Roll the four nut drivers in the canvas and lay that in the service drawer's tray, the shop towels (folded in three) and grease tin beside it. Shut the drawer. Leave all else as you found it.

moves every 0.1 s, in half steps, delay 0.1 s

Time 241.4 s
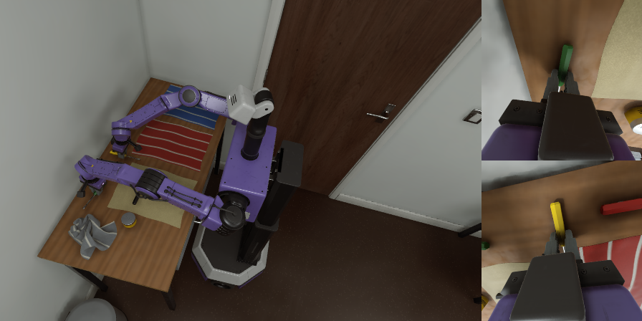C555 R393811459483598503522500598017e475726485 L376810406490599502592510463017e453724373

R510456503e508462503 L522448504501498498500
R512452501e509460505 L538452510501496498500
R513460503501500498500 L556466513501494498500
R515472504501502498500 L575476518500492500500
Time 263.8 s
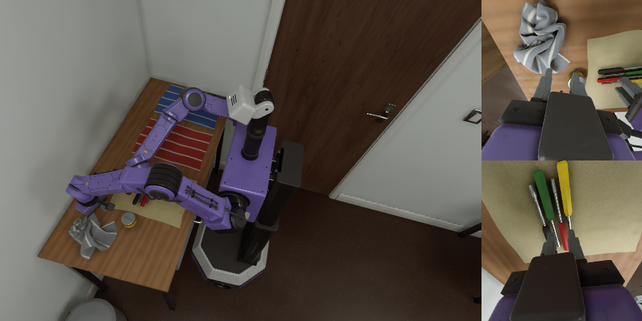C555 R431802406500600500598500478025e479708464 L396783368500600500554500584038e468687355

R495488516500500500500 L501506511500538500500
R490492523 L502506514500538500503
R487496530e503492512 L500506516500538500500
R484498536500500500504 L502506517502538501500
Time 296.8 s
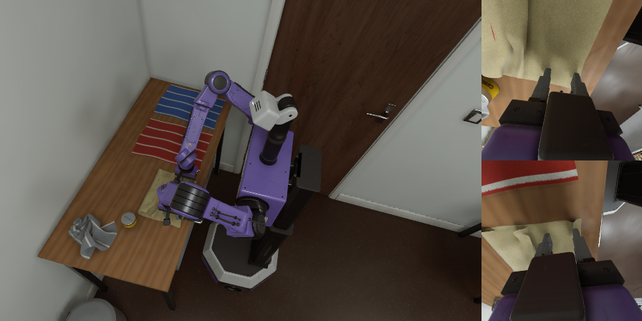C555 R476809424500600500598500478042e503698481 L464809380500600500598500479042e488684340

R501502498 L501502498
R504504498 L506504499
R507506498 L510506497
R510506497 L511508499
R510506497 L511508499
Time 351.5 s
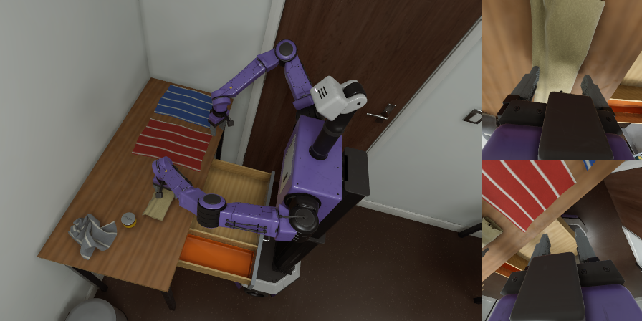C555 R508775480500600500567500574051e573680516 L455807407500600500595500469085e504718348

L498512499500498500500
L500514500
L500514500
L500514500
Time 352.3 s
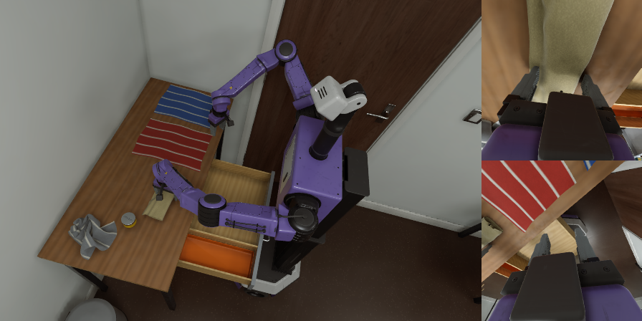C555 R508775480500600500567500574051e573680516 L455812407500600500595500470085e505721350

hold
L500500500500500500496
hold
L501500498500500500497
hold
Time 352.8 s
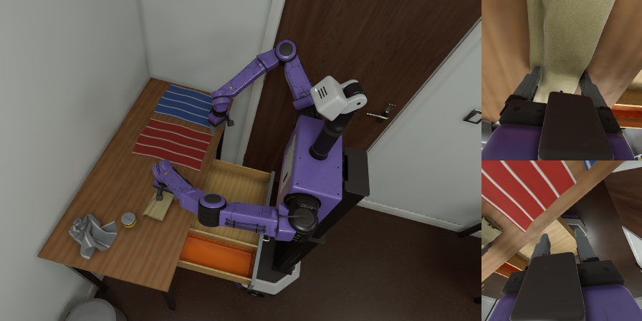C555 R508775480500600500567500574051e573680516 L455812407500600500595500470081e505722350

L503498500500500500497
hold
hold
L500500500
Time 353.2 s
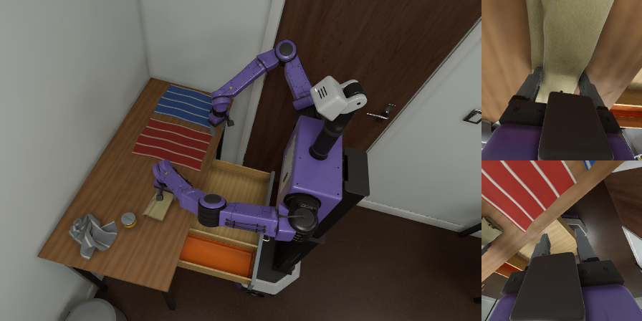C555 R508775480500600500567500574051e573680516 L455812407500600500595500470075e505721350

L500500500500500500497
hold
L501500498500500500497
hold
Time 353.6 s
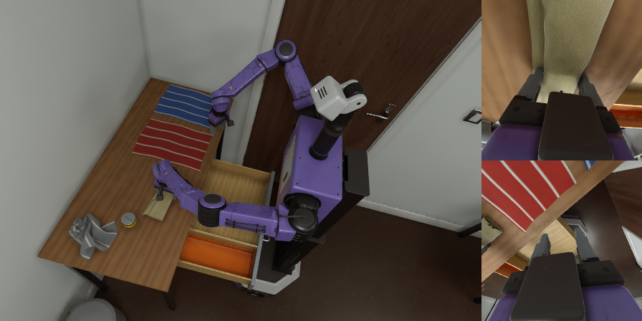C555 R508775480500600500567500574051e573680516 L455812407500600500595500470069e505721350

L501500498500500500497
hold
L502500501500500500497
hold
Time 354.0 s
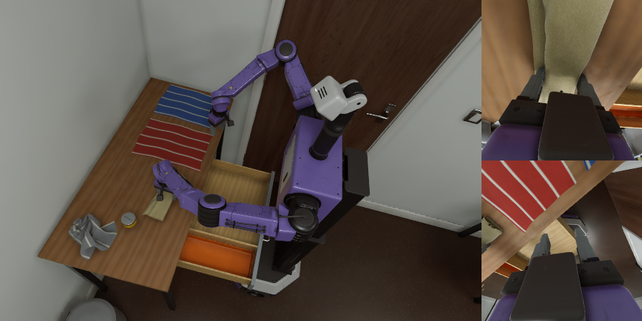C555 R508775480500600500567500574051e573680516 L455812407500600500595500470063e505721349

L500500500500500500497
hold
hold
hold
L501500498500500500497
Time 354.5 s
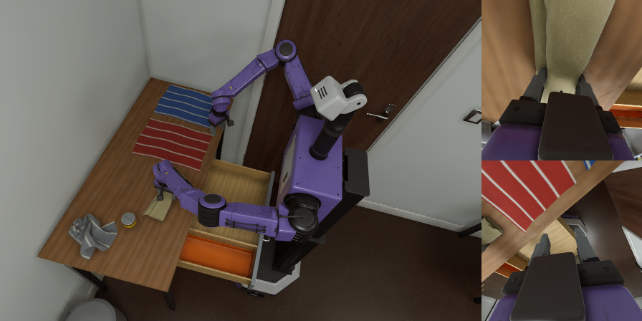C555 R508775480500600500567500574051e573680516 L455812407500600500595500470060e505721350

hold
L503498500500500500497
hold
L500500500
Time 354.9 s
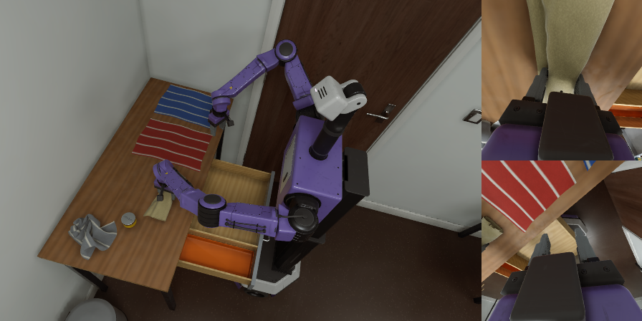C555 R508775480500600500567500574051e573680516 L455812407500600500595500470054e505721349

hold
L500500500
hold
hold
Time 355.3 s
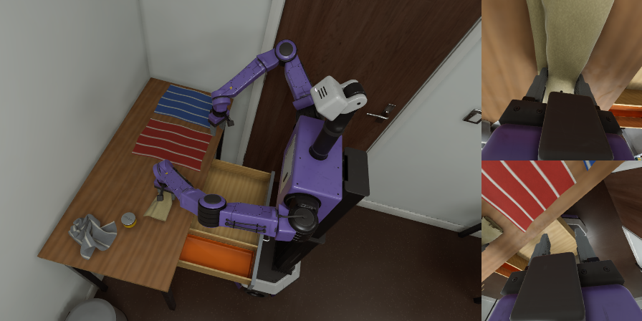C555 R508775480500600500567500574051e573680516 L455812407500600500595500470054e505721349

hold
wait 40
L500500500500500500497
hold
hold
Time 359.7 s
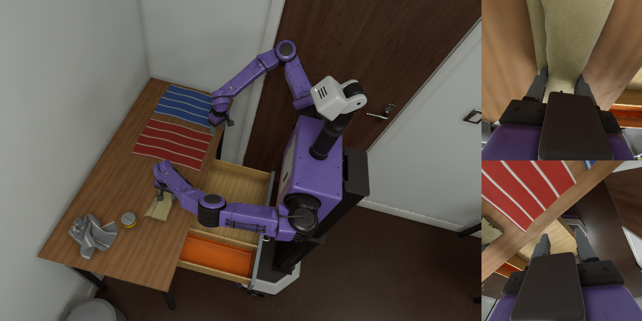C555 R508775480500600500567500574051e573680516 L455812407500600500595500470054e505721349

L502500501500500500497
hold
hold
hold
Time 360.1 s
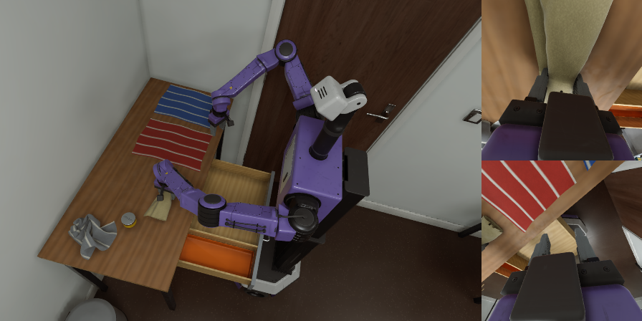C555 R508775480500600500567500574051e573680516 L455812407500600500595500470050e505721349

hold
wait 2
L500500500500500500497
hold
L500500500500500500497
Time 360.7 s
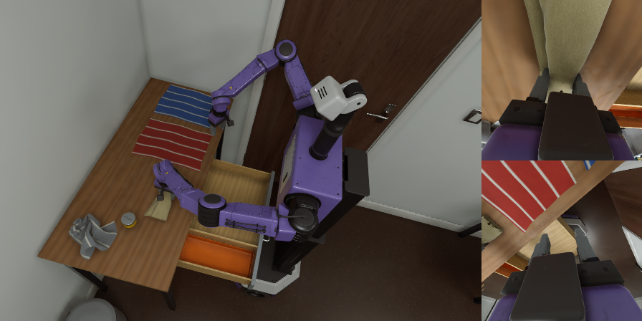C555 R508775480500600500567500574051e573680516 L455812407500600500595500470047e505721349

hold
L500500500500500500497
hold
L500500500500500500497
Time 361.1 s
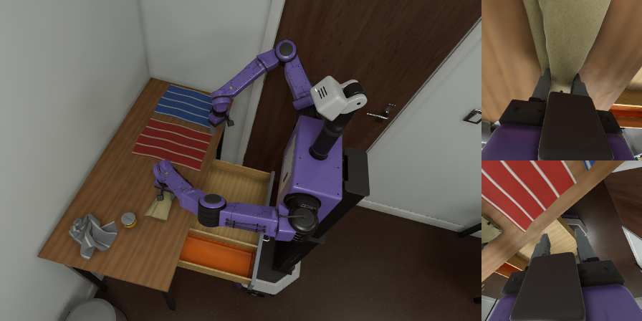C555 R508775480500600500567500574051e573680516 L455812407500600500595500470041e505721350

hold
L500500500500500500497
hold
L500500500500500500497
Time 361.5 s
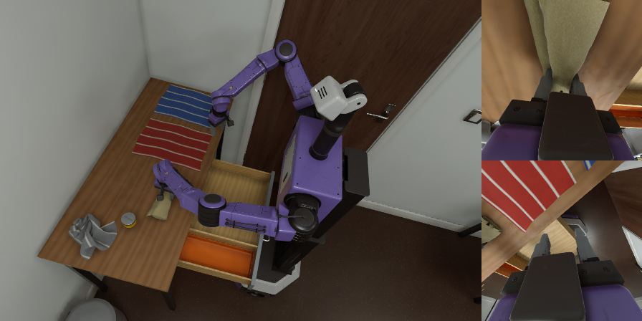C555 R508775480500600500567500574051e573680516 L455812407500600500595500470037e505721350

hold
L500500500500500500497
hold
L500500500500500500497
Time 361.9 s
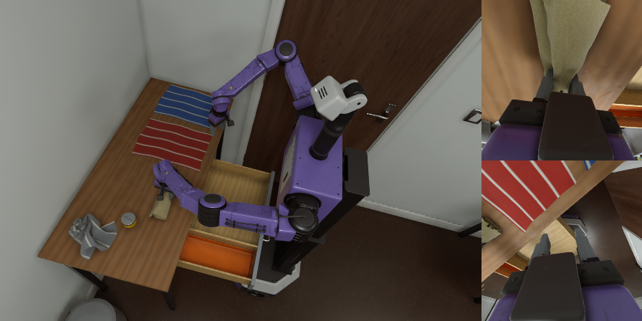C555 R508775480500600500567500574051e573680516 L455812407500600500595500470033e505721350

hold
L500500500500500500497
hold
L500500500500500500497
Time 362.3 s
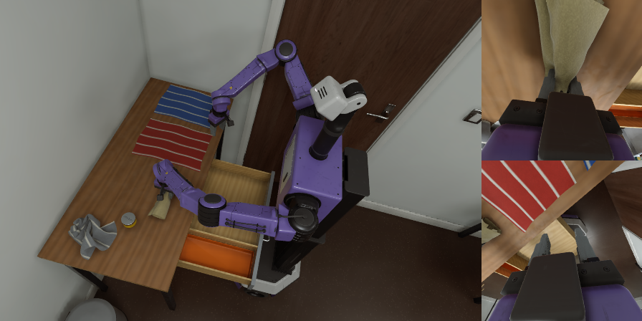C555 R508775480500600500567500574051e573680516 L455812407500600499595500470027e505721350

hold
L501500498500500500497
hold
L500502500500500500497
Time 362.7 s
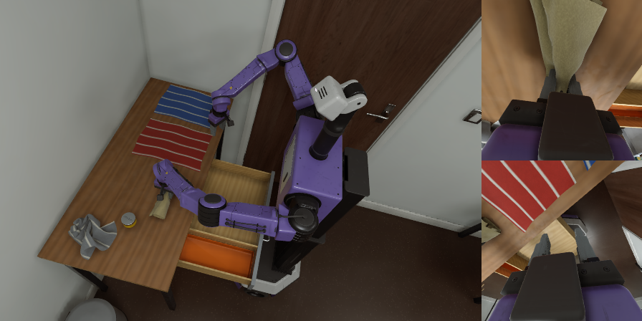C555 R508775480500600500567500574051e573680516 L456812407500600499595500470024e505721350

hold
hold
L500500500500500500496
L501496498
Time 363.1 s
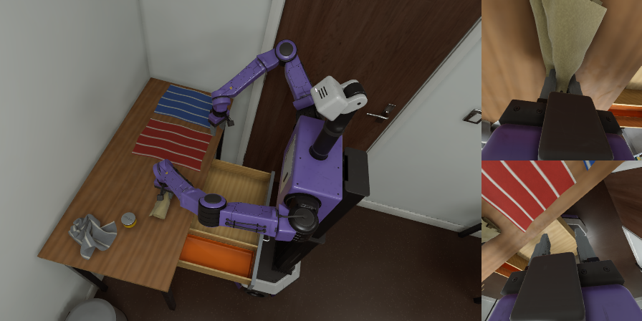C555 R508775480500600500567500574051e573680516 L455812407500600500595500470024e505721350

L501492498
L501484498
L501478498500500500506
L504474498
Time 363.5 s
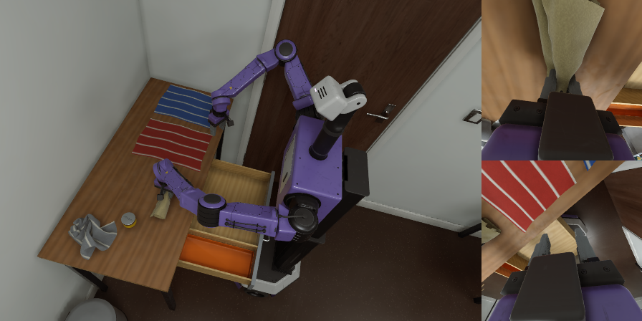C555 R508775480500600500567500574051e573680516 L456810407500600500595500470023e505720349

L504472498502500501506
L503472500
L503472500
L503474500500500500506
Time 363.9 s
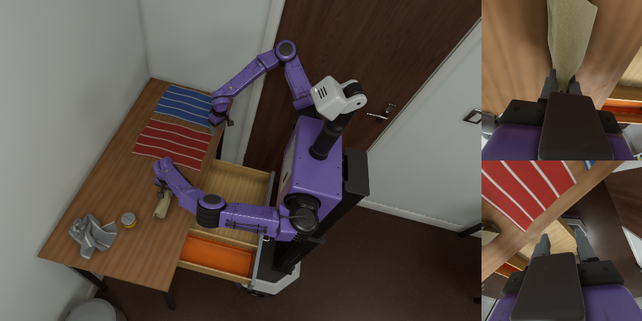C555 R508775480500600500567500574051e573680516 L456806407499600500595501470023e504716347

L504474498
L504478498
L501482498
hold
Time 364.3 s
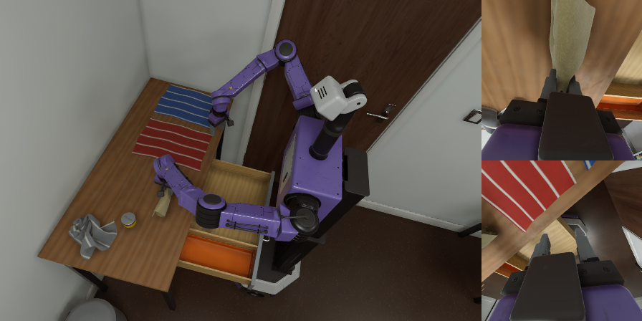C555 R508775480500600500567500574051e573680516 L457801406499600500595501470023e504713345

hold
L500498500
hold
hold
